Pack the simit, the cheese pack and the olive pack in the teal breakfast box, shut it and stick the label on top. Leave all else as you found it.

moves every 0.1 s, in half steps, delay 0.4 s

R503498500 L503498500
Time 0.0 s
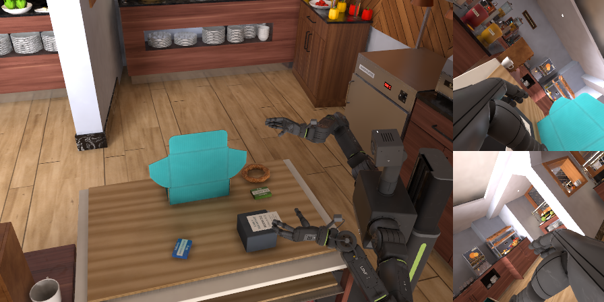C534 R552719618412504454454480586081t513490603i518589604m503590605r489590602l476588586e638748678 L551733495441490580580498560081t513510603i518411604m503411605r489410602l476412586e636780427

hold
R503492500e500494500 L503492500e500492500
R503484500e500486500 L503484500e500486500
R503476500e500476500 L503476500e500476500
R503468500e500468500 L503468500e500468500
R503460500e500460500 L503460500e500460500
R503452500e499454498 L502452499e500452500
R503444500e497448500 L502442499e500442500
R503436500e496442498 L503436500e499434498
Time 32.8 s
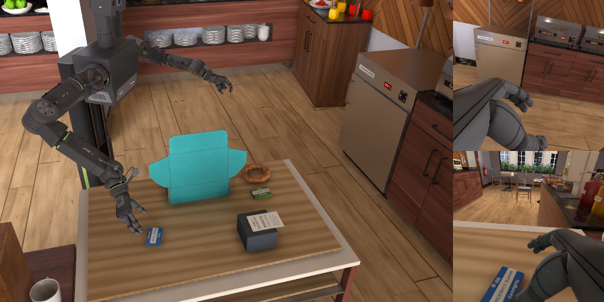C534 R428746501560580494497495400081t513490603i520589604m505590606r492534555l482533550e345667540 L501729726544564437420496440044t513489605i520433606m505433605r492466556l482467550e401705784

R524552499
R527556500500498500500
R527554500
R526552501
R523544500
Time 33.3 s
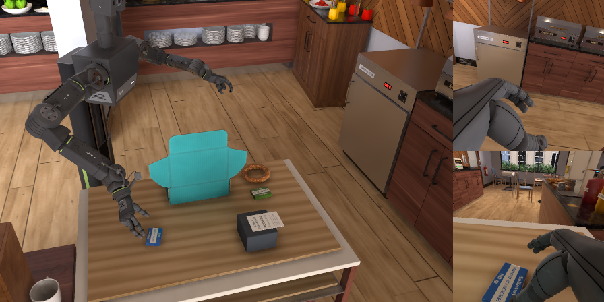C534 R430751501560580495498495400081t513490603i520589604m505590606r492534555l482533550e347670539 L501729726544564437420496440044t513489605i520433606m505433605r492466556l482467550e401705784

R514530502
hold
R501504502
hold
hold
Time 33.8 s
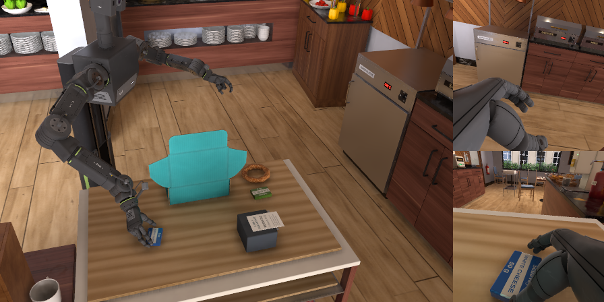C534 R436762501560580496499495400081t513490603i520589604m505590606r492534555l482533550e352681539 L501729726544564437420496440044t513489605i520433606m505433605r492466556l482467550e401705784

Rt500502501i500495501m500497500
Rt500504501i500493501m500495500
Rt500505501
Rt500505501i500495500m500496500
Rt500502501i500501500m500496500
Rt500499500m500496500
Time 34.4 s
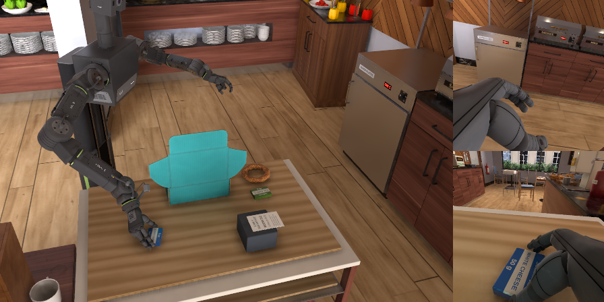C534 R436763501560580495499495400081t513490604i520586605m505588606r492534555l482533550e354683539 L501729726544564437420496440044t513489605i520433606m505433605r492466556l482467550e401705784

Rm500496500
Ri500499500m500500499
Rt500507502i500495501m500497500r500500499l500500499
Rt500516503i499491501m500493500r500500497l500500498
Rt500521503i499489501m500490500
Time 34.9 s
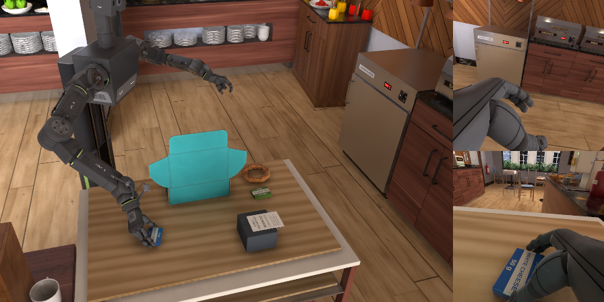C534 R436763501560580495499495400077t513493604i520584605m505583606r492534555l482533550e354683539 L501729726544564437420496440044t513489605i520433606m505433605r492466556l482467550e401705784

Rt500518502m500490500l501500498
Rr500500498l501500498
Ri500490501r500500498
Rr500500498l500500498
Rr500500498l500500498
hold
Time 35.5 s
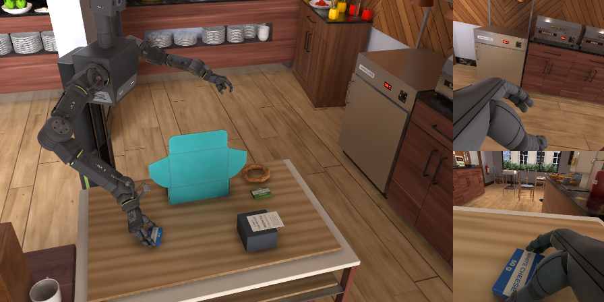C534 R436763501560580495499495400071t513497605i520581606m505581605r492534553l483533548e354683539 L501729726544564437420496440044t513489605i520433606m505433605r492466556l482467550e401705784

Rr500500498l500500498
hold
R498494501
R497474500499498498500r499501499l500501499
R497448500
R498420501499498496500
R498398504500498493500
R500378510500496487500r500501499l500501499
R499370516501496484500
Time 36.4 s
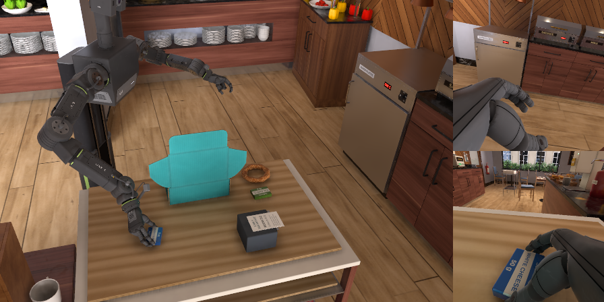C534 R436762501560580495499495400071t513497605i520581606m506581605r492534548l482533544e353682539 L501729726544564437420496440044t513489605i520433606m505433605r492466556l482467550e401705784

R500382517501496482500
R499406516501496484500
R500440510
R499468506
hold
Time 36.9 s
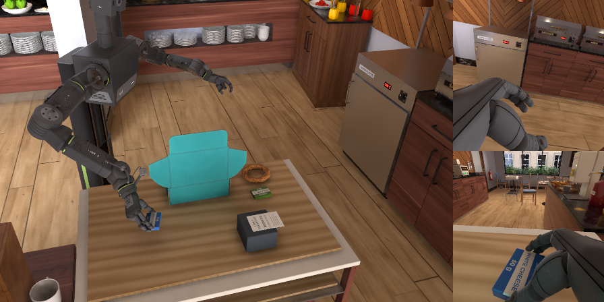C534 R437742502564576496501494400071t513497605i520581606m506581605r491535547l482535543e347670539 L501729726544564437420496440044t513489605i520433606m505433605r492466556l482467550e401705784

hold
hold
hold
Rt502516502m499490500r500501500 B500501498
B502505492
